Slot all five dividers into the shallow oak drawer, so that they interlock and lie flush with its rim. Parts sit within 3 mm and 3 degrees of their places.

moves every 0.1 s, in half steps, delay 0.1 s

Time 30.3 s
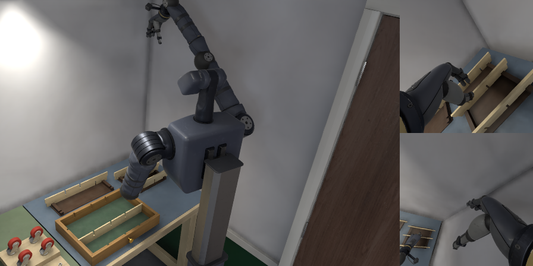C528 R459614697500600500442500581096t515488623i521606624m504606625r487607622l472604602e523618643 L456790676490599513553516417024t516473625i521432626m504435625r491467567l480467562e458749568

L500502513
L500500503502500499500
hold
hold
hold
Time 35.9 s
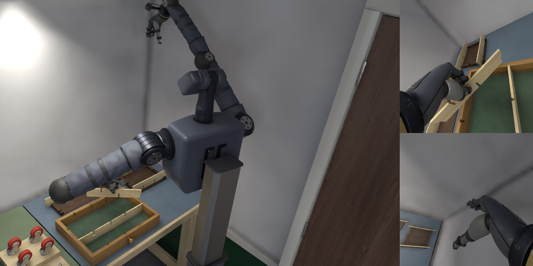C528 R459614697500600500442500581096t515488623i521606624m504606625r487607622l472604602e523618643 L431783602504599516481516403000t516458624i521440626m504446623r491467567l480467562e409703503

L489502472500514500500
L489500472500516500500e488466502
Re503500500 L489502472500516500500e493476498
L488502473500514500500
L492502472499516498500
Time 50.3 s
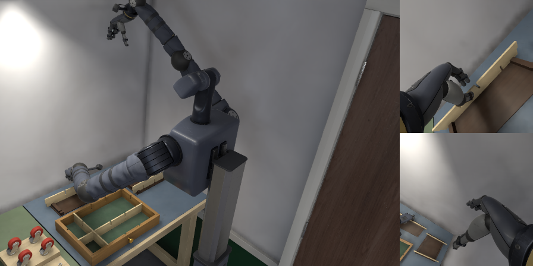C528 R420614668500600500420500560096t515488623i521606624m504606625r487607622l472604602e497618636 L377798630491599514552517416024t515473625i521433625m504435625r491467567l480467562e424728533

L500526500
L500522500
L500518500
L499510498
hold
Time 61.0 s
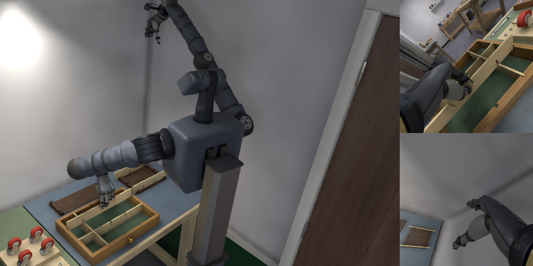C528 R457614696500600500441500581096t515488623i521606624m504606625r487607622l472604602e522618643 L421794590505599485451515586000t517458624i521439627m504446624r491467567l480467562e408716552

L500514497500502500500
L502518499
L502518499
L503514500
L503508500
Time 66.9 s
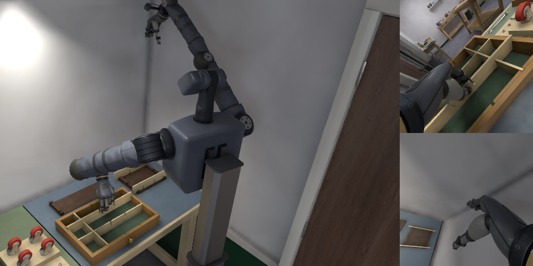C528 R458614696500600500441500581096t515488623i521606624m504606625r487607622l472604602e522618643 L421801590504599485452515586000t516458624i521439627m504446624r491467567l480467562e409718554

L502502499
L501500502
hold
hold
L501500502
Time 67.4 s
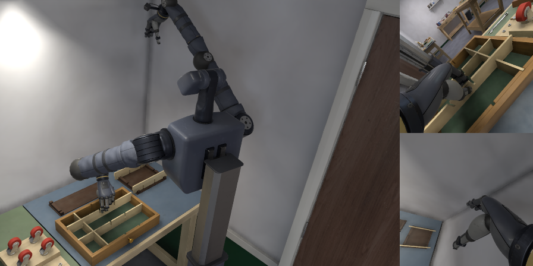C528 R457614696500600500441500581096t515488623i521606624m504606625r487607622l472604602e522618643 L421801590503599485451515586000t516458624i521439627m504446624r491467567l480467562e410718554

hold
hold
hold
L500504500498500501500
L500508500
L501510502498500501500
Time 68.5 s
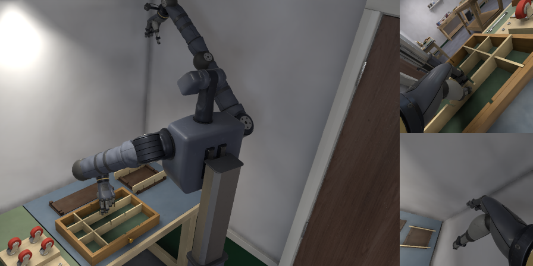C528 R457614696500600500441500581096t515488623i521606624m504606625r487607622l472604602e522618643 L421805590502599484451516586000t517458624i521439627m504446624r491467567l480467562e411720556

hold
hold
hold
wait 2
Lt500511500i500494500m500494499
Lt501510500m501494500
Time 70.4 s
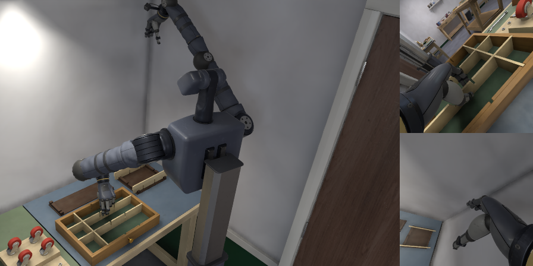C528 R457614696500600500441500581096t515488623i521606624m504606625r487607622l472604602e522618643 L421804590502599484451515586024t515473624i521433626m504435625r491467567l480467562e412720556

L510444518500478500500
L523458536502458499500
L532480549500438497500
L538492557499428498500e506510500
Re500500500 L539496561500424500500e505508493
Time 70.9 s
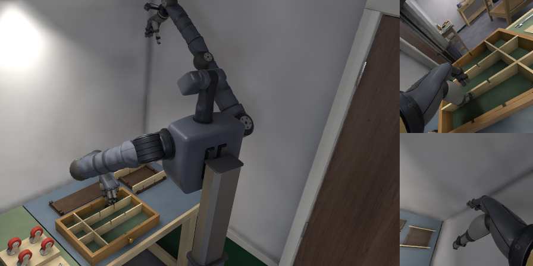C528 R458614696500600500441500581096t515488623i521606624m504606625r487607622l472604602e522618643 L427794599509599486423516562024t515473624i521433626m504435625r491467567l480467562e410718554

L539496561502424499500e503512482
Re503500503 L541496560503422497500e504514471
L541496560504422499500e503514463
L541496560503422500500e503514461
L543496560503424500500e505514459
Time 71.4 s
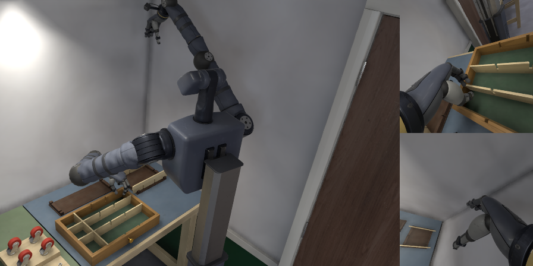C528 R457614696500600500441500581096t515488623i521606624m504606625r487607622l472604602e522618643 L438793616516599496401516496024t515473624i521433626m504435625r491467567l480467562e411721549

L542498559503424500500e505512459
L541498560503422500500
L541498560503422503500
L540496556503430503500
L540496550504436502500e522528489
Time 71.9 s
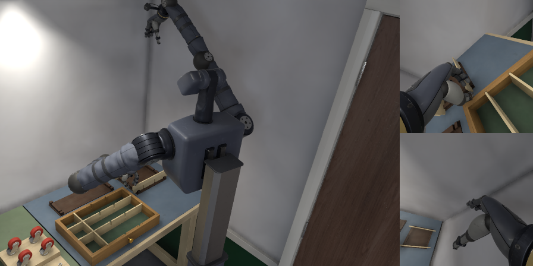C528 R457614696500600500441500581096t515488623i521606624m504606625r487607622l472604602e522618643 L449792633513599508428515432024t515473624i521433626m504435625r491467567l480467562e412725541

L539496549504438502500e538544492
Re500500500 L539496549504440502500e554558496
L537494550504442502500
L538496551503438503500
L538498557501432504500
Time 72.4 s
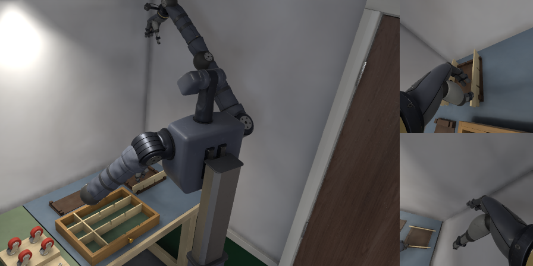C528 R457614696500600500441500581096t515488623i521606624m504606625r487607622l472604602e522618643 L459791647507599515476516404024t515473624i521433626m504435625r491467567l480467562e424737540

L539496558501428504500
L539496558501426504500e643556554
L537496553501434504500e626532561
L532496544498444504500e606516560
Re500500500 L523496533498458504500
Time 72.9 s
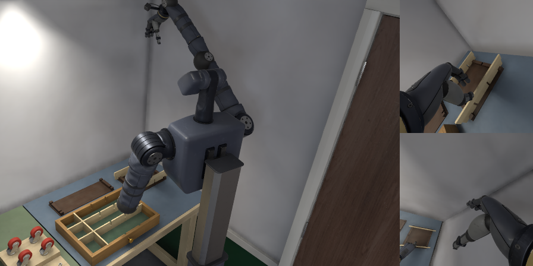C528 R458614696500600500441500581096t515488623i521606624m504606625r487607622l472604602e522618643 L468790661495599516537517408024t515473624i521433626m504435625r491467567l480467562e458754551

L517498523500472503500e542498537
L509498511500486503500e513496521
L503498503
L500500500
L500500500500500500500
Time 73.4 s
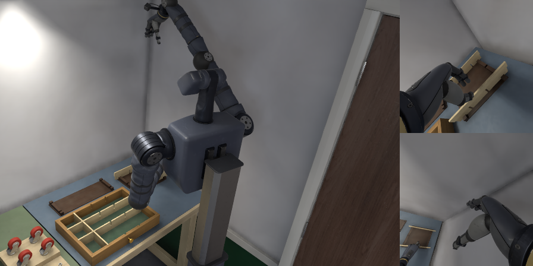C528 R457614696500600500441500581096t515488623i521606624m504606625r487607622l472604602e521618643 L471790665491599514552517417024t515473624i521433626m504435625r491467567l480467562e469754559

hold
hold
L501510502
L501520502
L500530500
L500536500
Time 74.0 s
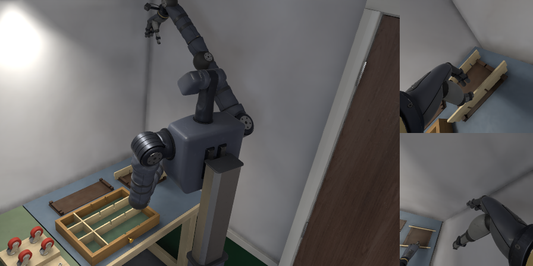C528 R458614696500600500441500581096t515488623i521606624m504606625r487607622l472604602e521618643 L471792666491599514553517417024t515473624i521433626m504435625r491467567l480467562e469754560

L500536500
L503532500
L502530499e496500501
Re501500502 L502526499e487498503
L497522500e484496506
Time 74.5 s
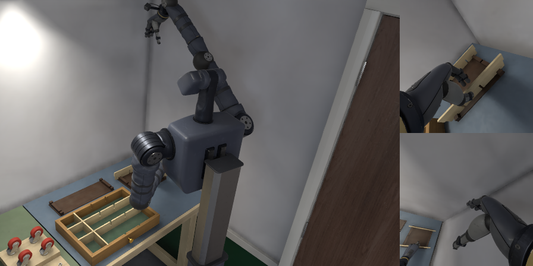C528 R458614696500600500441500581096t515488623i521606624m504606625r487607622l472604602e521618642 L471801666491599514552517416024t515473624i521433626m504435625r491467567l480467562e470754559

L498520501e485496505
L500512500e491498502
hold
hold
hold
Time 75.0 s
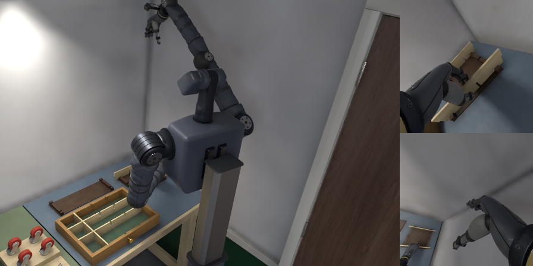C528 R457614696500600500441500581096t515488623i521606624m504606625r487607622l472604602e522618643 L471805666491599514552517417024t515473624i521433626m504435625r491467567l480467562e467753560

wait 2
Lt501486499i500505500m500508499
Li500507500
L500500500t501485498i500507499m500508498
Li500509498m500509497
Lt500492498i500509498
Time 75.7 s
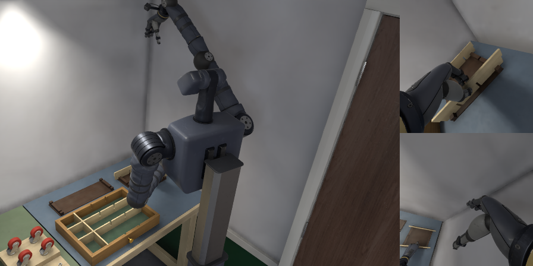C528 R458614696500600500441500581096t515488623i521606624m504606625r487607622l472604602e522618643 L471805666491599514552517417004t516460624i521439626m504443624r491467567l480467562e467753560

Lt500489497i500509498m501509497
Lt501484494i499510497m501509496
Lt501479491i499510496m501510494
Lt501477490i499510496m500510494
Lt500475489
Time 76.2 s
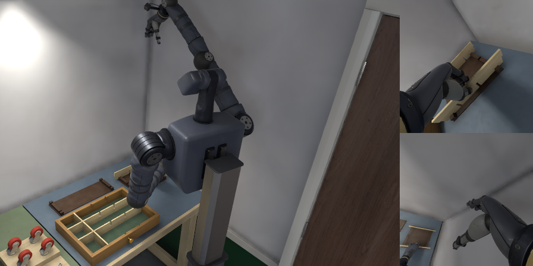C528 R458614696500600500441500581096t515488623i521606624m504606625r487607622l472604602e522618643 L471805666491599514552517417000t516460624i522442626m504447624r491467567l480467562e467753560

hold
hold
L500490500
L500478500
L498466501
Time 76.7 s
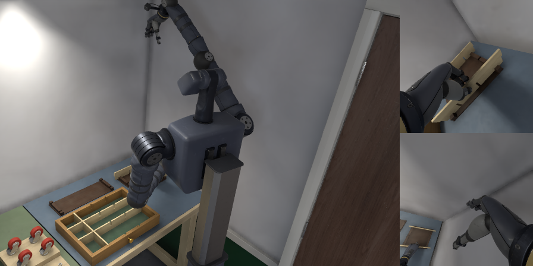C528 R458614696500600500441500581096t515488623i521606624m504606625r487607622l472604602e522618643 L471805666491599514552517416000t516459624i522441626m503447624r491467567l480467562e467753560

L500458500
L500444500
L500434497
L494430484500504500500
L486438465500512500500e460502468
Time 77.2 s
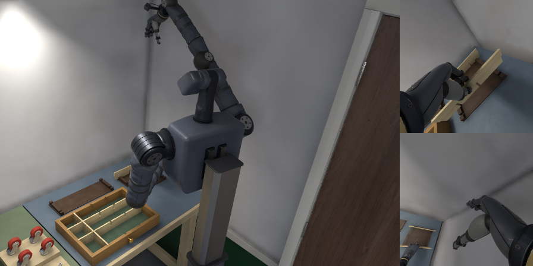C528 R458614696500600500441500581096t515488623i521606624m504606625r487607622l472604602e522618643 L471792666491599514552517417000t516458624i522441626m502447624r491467567l480467562e466753560

Re497500497 L473462431499524498500e433500431
L461486402499534498500e415494397
L458500389499540498500e403478380
Re501500502 L457502387499544498500e392458379
L458502389499550498500e382430383
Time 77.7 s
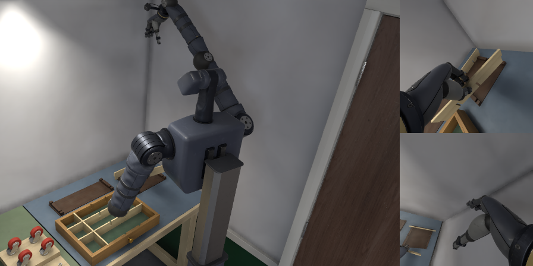C528 R457614696500600500441500581096t515488623i521606624m504606625r487607622l472604602e522618643 L464783646495599515531516406000t516458624i522441626m502446624r491467567l480467562e448751540

L459504390497558497500
L460504397497566497500
L463504408499570498500
L466504424499562498500
L472502440499552498500
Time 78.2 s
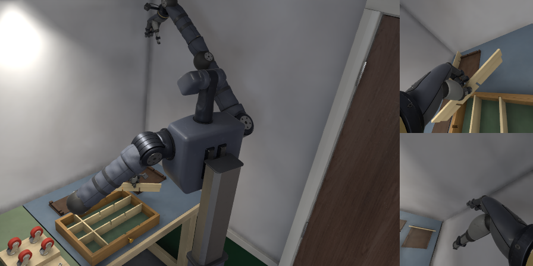C528 R457614696500600500441500581096t515488623i521606624m504606625r487607622l472604602e522618643 L454783618504599514476514404000t516458624i522441626m502446624r491467567l480467562e416725515

L476502447499546498500e450414506
L476506450497544500500
L474508451498544501500
L478512453500544500500
L481516453499544498500
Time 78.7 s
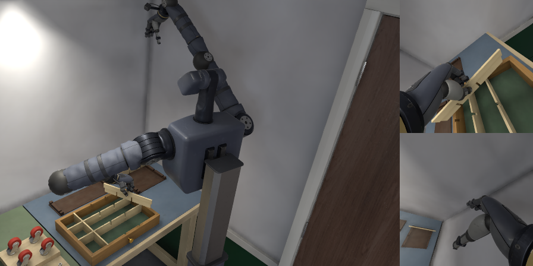C528 R458614696500600500441500581096t515488623i521606624m504606625r487607622l472604602e521618643 L447785602509599509437513424000t516458624i522441626m502446624r491467567l480467562e405704514

L482520457499542498500
L487518469500532500500
L493514480500520500500
L497506490500510500500
hold
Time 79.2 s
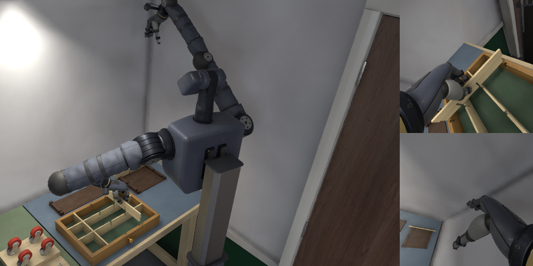C528 R457614696500600500441500581096t515488623i521606624m504606625r487607622l472604602e521618643 L444789592512599506416513448000t516458624i522441626m502447624r491467567l480467562e405705513

L500500500
hold
hold
L500500500498500501500
L501504502495498504500
L503508503494496505500
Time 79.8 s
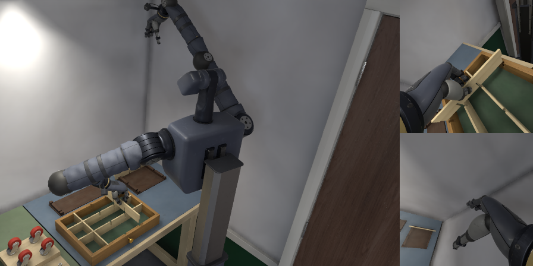C528 R457614696500600500441500581096t515488623i521606624m504606625r487607622l472604602e521618643 L443790592511599505415512449000t516458624i522441626m502446624r491467567l480467562e405705513

L501510502
L500508500498498501500
L500508500
L500506500
L502506499
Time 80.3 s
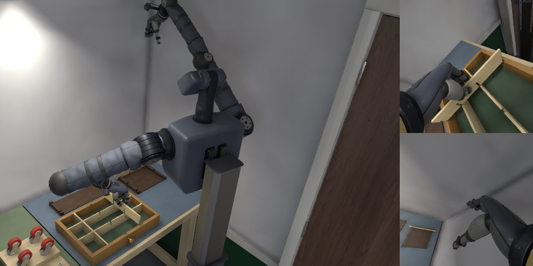C528 R457614696500600500441500581096t515488623i521606624m504606625r487607622l472604602e521618643 L443792592509600502416509447000t516458624i522441626m502446624r491467567l480467562e405706514

L500508500e497498505
L500510500
L500508500
hold
hold
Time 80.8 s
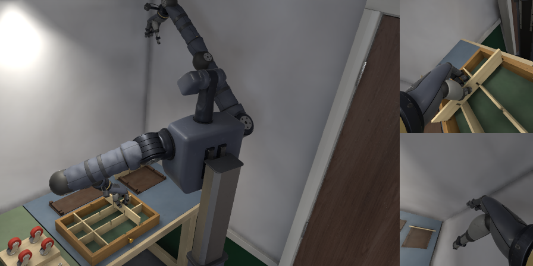C528 R457614696500600500441500581096t515488623i521606624m504606625r487607622l472604602e521618642 L443794592509600502416509447000t516458624i522441626m502446624r491467567l480467562e405706515

hold
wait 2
L500508500
L500516500503500500500
L501518502
L501516502
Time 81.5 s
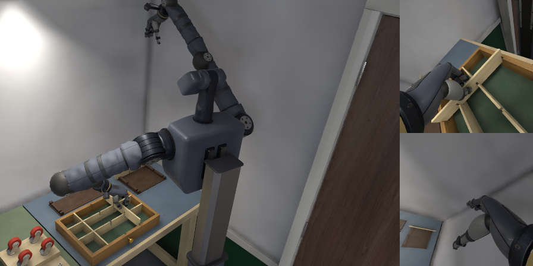C528 R457614696500600500441500581096t515488623i521606624m504606625r487607622l472604602e521618642 L443797592509600503416510447000t516458624i522441626m502446624r491467567l480467562e405707515

L501512502
L498508501
L500506500
L499504498
L500502497
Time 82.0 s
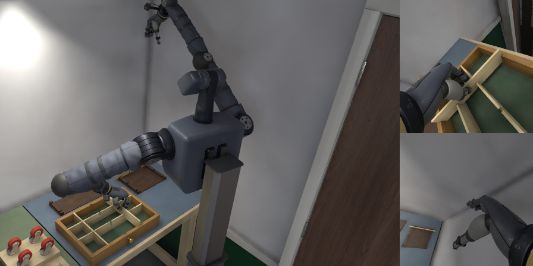C528 R457614696500600500441500581096t515488623i521606624m504606625r487607622l472604602e521618642 L443799592509600504416510447000t516458624i522440626m502446624r491467567l480467562e406709516

L503502497
L501502502
L498502504
L498500501
L503502497
